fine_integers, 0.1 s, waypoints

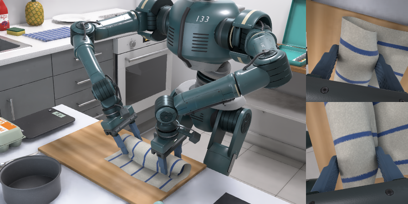R 425 22 46, -24 37 -90, 97 0 -26, 58. L 427 191 48, -24 -5 -97, 97 1 -24, 59. Base. Camera 1241 810 692, -70 -60 -40, -66 75 3
42518,2241,4637,-19524,-18493,-1211,5827,42652,19073,4776,-20980,-21260,3147,5852,0,0,0

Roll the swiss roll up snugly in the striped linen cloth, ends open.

43206,2306,4592,-18800,-16967,1076,5633,43386,19038,4713,-19551,-19898,5366,5728,-62,-35,3
